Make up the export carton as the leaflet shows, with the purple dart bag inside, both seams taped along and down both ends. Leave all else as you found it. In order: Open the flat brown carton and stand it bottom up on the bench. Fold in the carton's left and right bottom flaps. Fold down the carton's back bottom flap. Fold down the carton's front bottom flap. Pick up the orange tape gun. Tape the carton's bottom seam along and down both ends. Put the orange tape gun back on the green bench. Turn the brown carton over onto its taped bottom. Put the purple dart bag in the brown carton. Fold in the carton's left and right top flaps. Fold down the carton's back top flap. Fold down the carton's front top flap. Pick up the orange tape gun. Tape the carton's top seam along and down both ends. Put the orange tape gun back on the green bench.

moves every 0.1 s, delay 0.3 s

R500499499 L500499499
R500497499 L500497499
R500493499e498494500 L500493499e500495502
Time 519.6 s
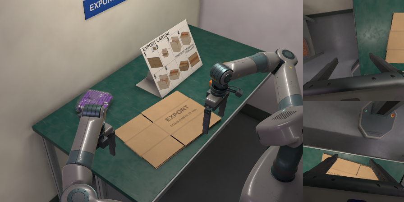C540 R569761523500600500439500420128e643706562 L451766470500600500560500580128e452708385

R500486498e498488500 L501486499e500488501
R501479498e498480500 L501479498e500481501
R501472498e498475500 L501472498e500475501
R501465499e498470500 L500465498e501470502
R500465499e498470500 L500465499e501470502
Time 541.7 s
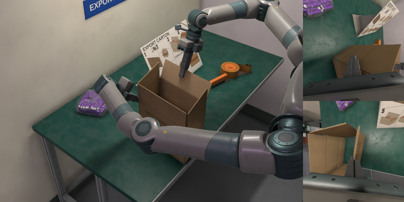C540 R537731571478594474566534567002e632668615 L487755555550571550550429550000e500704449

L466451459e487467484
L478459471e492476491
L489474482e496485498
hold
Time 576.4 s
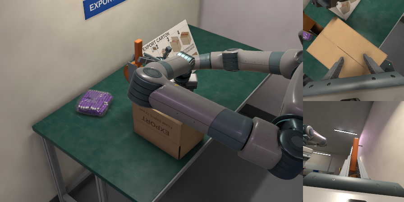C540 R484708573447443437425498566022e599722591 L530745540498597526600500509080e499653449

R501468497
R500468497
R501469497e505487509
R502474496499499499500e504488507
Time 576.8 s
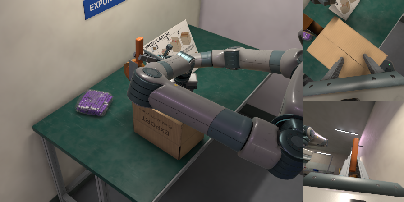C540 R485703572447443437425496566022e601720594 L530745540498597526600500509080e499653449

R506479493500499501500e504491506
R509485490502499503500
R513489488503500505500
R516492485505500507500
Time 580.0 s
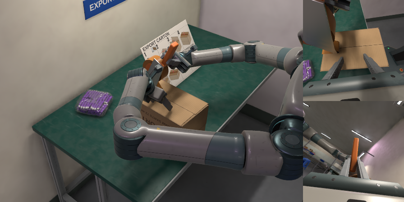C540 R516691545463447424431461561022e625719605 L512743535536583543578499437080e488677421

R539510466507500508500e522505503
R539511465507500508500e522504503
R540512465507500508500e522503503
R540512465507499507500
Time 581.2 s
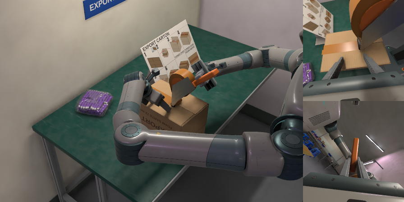C540 R550698516475458413444433549022e645726605 L512744535538581545576500435080e488681420

R539511466503499503500e527523485
R539510466503499502500e526521485
R538509467502500502500e525517487
R532505472501500500500
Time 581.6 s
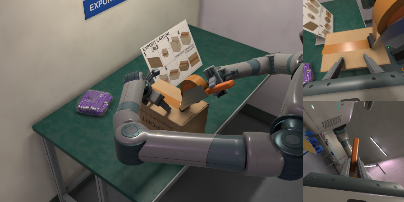C540 R562701505478462410450426544022e653733601 L512744535538581545576500435080e488682420

R524502478
R517504484
R512509488e511511490
R508514492e509514488
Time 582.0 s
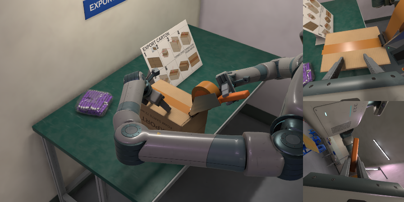C540 R573704496480465409453422541022e660738597 L512744535538581545576500435080e488682420

R503515496e506514488
R496511502501500502500
R492505507
R491501507
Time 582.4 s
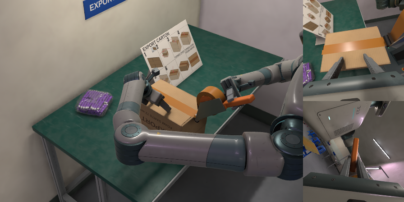C540 R577707492479463409451424542022e664741595 L512744535538581544576500435080e488682420

hold
hold
hold
hold
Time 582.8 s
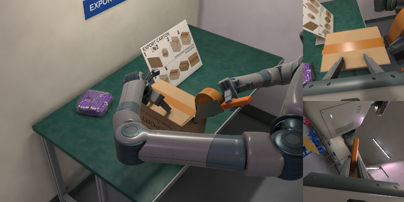C540 R575709494479463410450425543022e664743593 L512744535538581545576500435080e488681420

R498501501
R497504501
R498511501
R498519501
R498525501e503510491
R498526502503500503500e504515487
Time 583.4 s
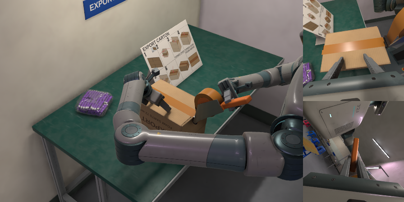C540 R575709494479462410450425543022e664744592 L512744535538581545576500435080e488682420

R493516506500500500500e502513489
R487502510497500496500
R479489516493501491500
R475482520491501488500
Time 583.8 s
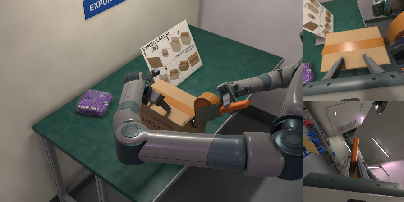C540 R574715494479462410449425544022e666747589 L512744535538581545576500435080e488682420

R479484517493501491500
R486490512496501496500
L501506498499501501500
R496499503
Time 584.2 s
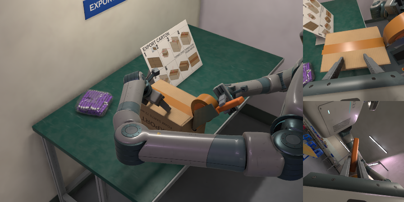C540 R570715498475457413442435549022e666749587 L512744535538581545576500435080e488682420

hold
hold
R508488492503500503500
R516475485502500502500
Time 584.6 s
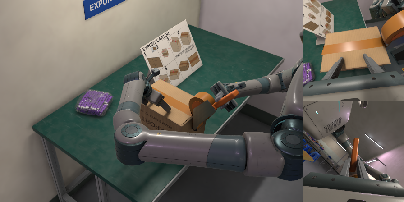C540 R567712501471454416438442553022e666750587 L511744535538581545576500435080e488682420

R515454486500500500500e498486513
R507441495497500496500e492482517 L501505498
R498438511496500495500e490476522 L499499496
R494442527497500494500e495471525 L497492493
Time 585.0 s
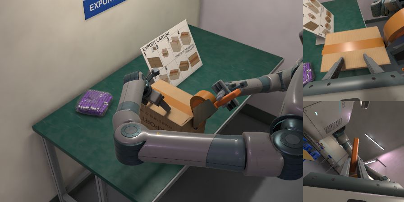C540 R569708499472455415439440552022e666749588 L511744535538581545576500435080e488682420

R495454544498501493500e510463527 L494486491500502502500
R499464557500502492500e524456527 L493481489502503502500
R502472565500502492500e533451526 L493479488503503502500
R504476569501502492500 L492481487504504502500
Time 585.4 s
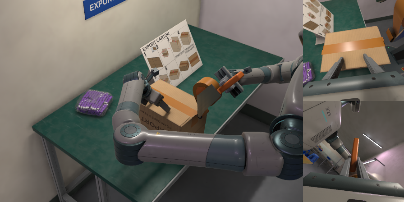C540 R569691503469454417436446554022e664742594 L511744534538581544576500435080e488681419

R503480571501502492500 L490484486505505502500e498495485
R503484571502503491500e534446516 L488487485506506503500e499499484
R504494569503504489500e535443513 L487490484507506503500
R506505567505504487500 L487491483508507504500
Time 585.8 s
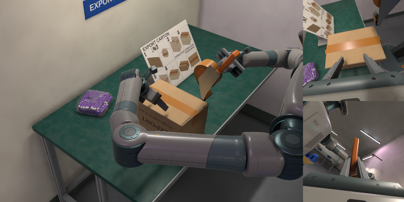C540 R569682523462458418432452556022e673727602 L508738531538581545573504432080e487679416

R509521563507505485500 L486495482509508504500
R511534561509505483500 L485496481510509505500
R513544559511506482500 L484499481510510505500
R514550559512506481500 L485500481511511505500
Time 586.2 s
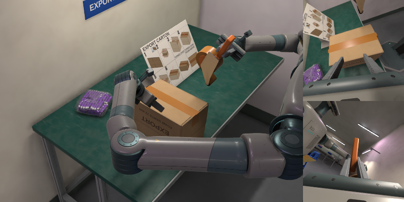C540 R570681544454466418428460557022e685709607 L504735526538579549568511428080e487679409

R515553558512507480500 L485503481512511506500
R516554558512507480500 L487504483512511506500
R517554558512507480500 L488506484512511506500e503518483
R517555558513507480500 L490507486513512506500e503517486
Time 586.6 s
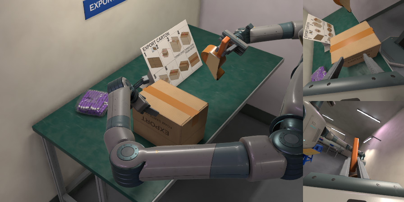C540 R574694563444484419425468558022e694690608 L499735521540575553559523423080e487683402

R518555559513507480500 L491509487513512506500e504521487
R518556560513508480500 L492511489513512506500e504522490
R518556560513508479500 L493513491513512506500
R519556560513508479500 L495514493513512506500
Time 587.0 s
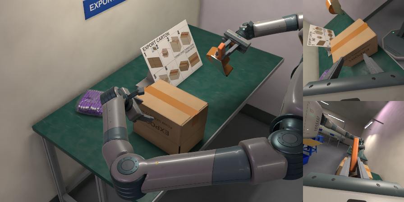C540 R578710581437506423424477560022e697678607 L495737517542570557548537420080e488688396

R519556560514508480500 L498516495513512506500
R519556560514508480500 L499518496513512506500
R519557559513508480500 L501519498513512506500
R519558558513509481500 L501520499514512506500
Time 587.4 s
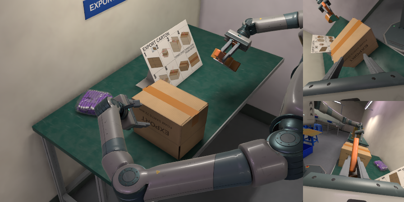C540 R584727600435529430425486564022e697677607 L493741514545565561535550421080e489695392

R519560556513508481500 L501520499514512506500
R518562554513508482500 L501521499514512507500
R518563551512508483500 L502521499514512507500
R517564550512508483500 L502521499514512507500e506522510
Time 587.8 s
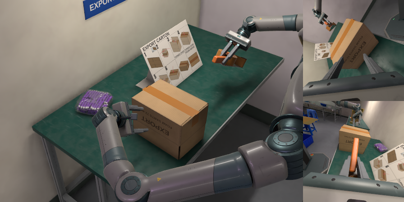C540 R589744618437550440428493569022e696684608 L493747514550559564521563425080e491703392

R517565549511507484500 L502521499514513506500
R517565547511507484500 L502521499513513506500
R516562542510506485500 L502521499513513506500
R514558536510505487500 L502520499513512506500
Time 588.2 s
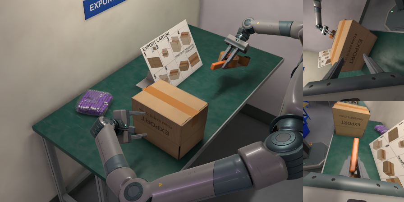C540 R594763634443566452433497574022e692695608 L493753514554553565507574434080e493712393

R511551527508504489500 L502514499510508505500
R509546519506503492500
R506540510
R504535505
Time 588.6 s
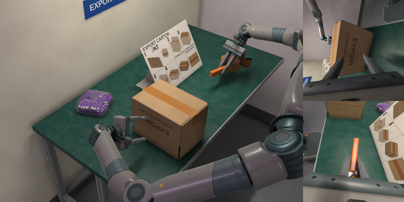C540 R598781648450578461437499578022e684705608 L494760514560548564493583444080e496718397

R503524501
hold
R502504499
hold
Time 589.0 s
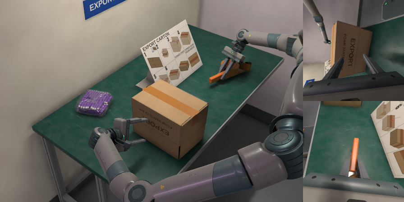C540 R600794652453581465439499579022e677712608 L494762514560547565490585448080e496720398

R501498498502500499500
hold
hold
R501498499501500498500
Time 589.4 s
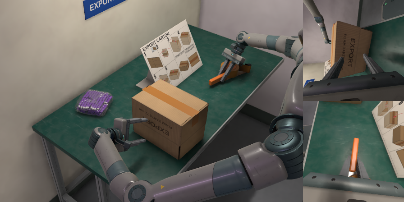C540 R600796652454581465439499579022e676714607 L494762514560547564490585448080e496720398

hold
hold
hold
R500500499500500500539
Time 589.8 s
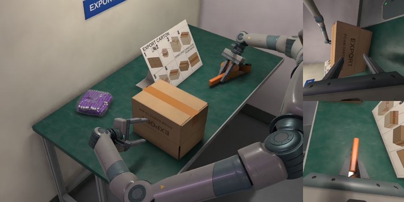C540 R600797652454582465439499579022e676714607 L494762514560547564491585448080e496720398

R500497499
R500478499
R501455498
R501435499501500500500
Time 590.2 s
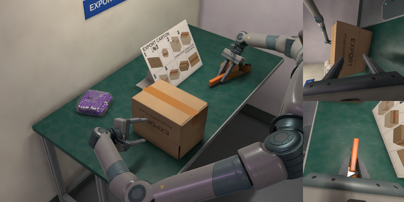C540 R600797652455582465439500579042e676714607 L494762514560547564490585448080e496720398

R501429497
R501446497
R500467498
R500486498
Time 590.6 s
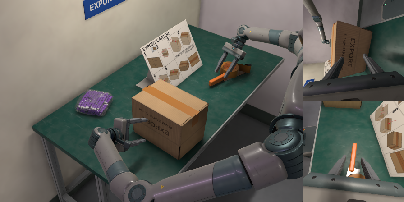C540 R600784652455582466439500579061e679709608 L494762514561547564491585448080e496720398

hold
hold
hold
hold
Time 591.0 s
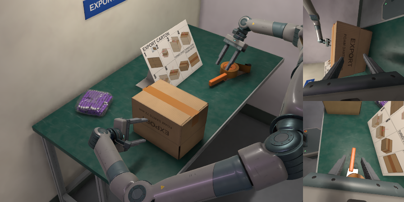C540 R600774652455582466439499579061e683701609 L494762514560547564491585448080e497720398

hold
R487496480503490506460 L501499500500501500460
R474493461506480513460 L502499501500501500460
R463491444508472519460 L504499502500500500460
R459489438510469521500 L504499502500500500460
R457488435510469523500 L504499502500500500462
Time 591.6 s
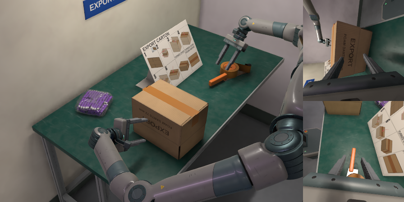C540 R599773651454582465438498578061e684701609 L494762514561547564490585448078e496720398

R457489434511469524460e498513497 L504499502
R457489434511470525478e495516497 L504499503
R458488435511470526500e491520497 L504499503
R458488435512471527500 L504499503
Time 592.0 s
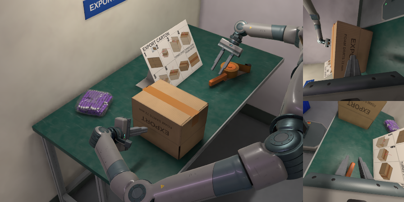C540 R587771634450576459419477555022e686702608 L495762515561547564490585447000e497720399

R458488435512472527500 L504499502
R458488435512473528500 L504499503
R457488435513474529500 L504499503
R457488435513475529500 L504499503
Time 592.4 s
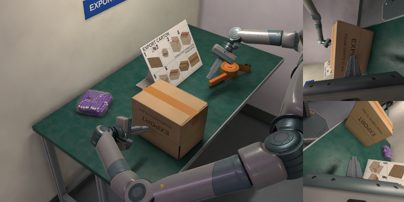C540 R574768614446568451416450523000e684707607 L496762517561547564490584447000e497721399

R457488435514476530500 L504499503
R458488436514477530500 L504499502
R460488439514479529500 L504499502
R471491454510485522500
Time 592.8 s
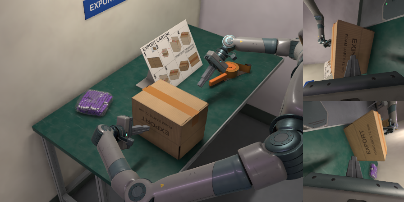C540 R560765595442559443433426492000e680717605 L497762518561547564490584447000e497721400

hold
hold
hold
R500499498
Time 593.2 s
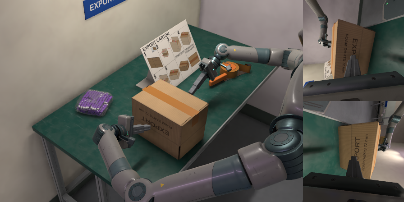C540 R548762576440550437462413468000e672729601 L498762519561547564490584447000e497721401

hold
hold
hold
R489499486 L511499511
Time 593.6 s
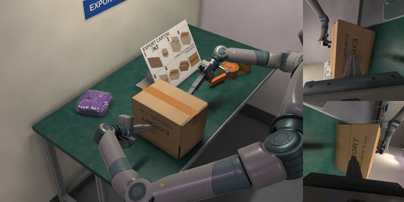C540 R546761574439548437467412466000e671731600 L498762519561547564490584447000e497721401

R479499475 L521499523e500501516
R474499470 L525499527
R478498475 L520498523
R486494483498500498500 L513494514498500498500
R494489490496500496500 L507489506496500495500
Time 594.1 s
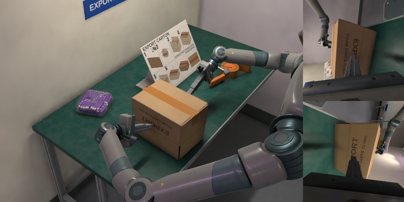C540 R543762571439548436467412466000e669732600 L500762521561547564490585447000e497722402

R498482494492500493500 L504482502493500491500
R498477495489500490500 L504476502491500488500
R498472495485500487500 L504472503488500485500
R498470495482500485500 L504469503486499482500
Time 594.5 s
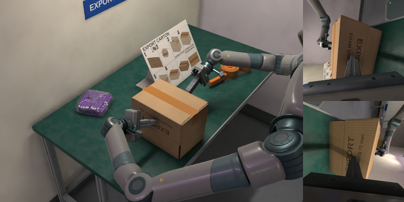C540 R538761566440548436465412467000e663734600 L505761527562547563491584446000e497721406

R498469494480501484500 L504469503486499479500e495484526
R498471494479501484500 L504471502485498478500
R498474493478502485500 L504474502486498477500
R498479493478502485500 L504478502486498477500
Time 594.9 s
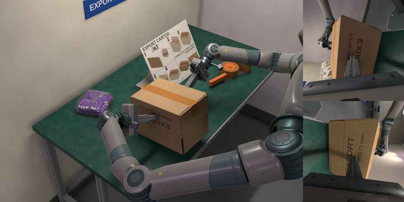C540 R538754565446546430454414479000e659731602 L505754527568545558503577436000e495717411

R498484493477503485500 L504484503487497476500
R498489493477504485500 L504489503487496476500
R498494493476505486500 L504494503487495476500
R498498493476506486500e497510494 L504497503487494476500e511519516
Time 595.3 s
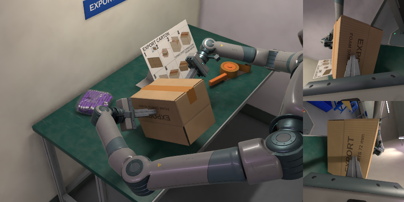C540 R538746565451538421440420498000e654730603 L504746527576537553521563425000e494713417

R498502493476507486500e500512493 L505501503487493476500e514526514
R498506493477508485500e503513492 L505505503487492476500e515530510
R498509493477509485500 L505509503486492476500e518533507
R498512493477510485500 L505512503486491476500e517533503
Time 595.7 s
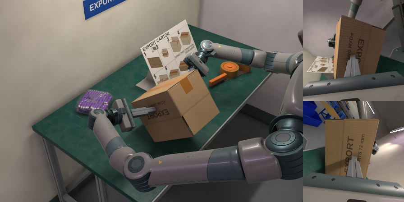C540 R538744565453526416429433519000e653732601 L504744527582525552538545419000e496716421

R497515493478510485500 L505516503486490476500e519535500
R497519493478511484500 L506519503486489476500e519534496
R497522493479512484500 L506522504485489477500e518530493
R497525493479512483500 L506525504485488478500e517529490
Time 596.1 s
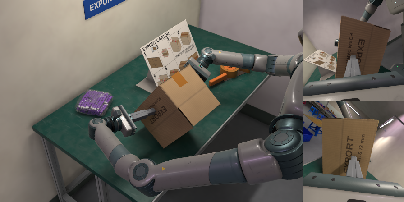C540 R538746564448513416422452540000e655736599 L504746528582513556553521418000e500725422

R497528493480513483500 L506527504484488479500e519531488
R497528493480513482500 L506527504483487479500e519530486
R498518493481513481500 L506518504482487480500e515524479
R498505493482513480500 L505505503482487480500e509515473
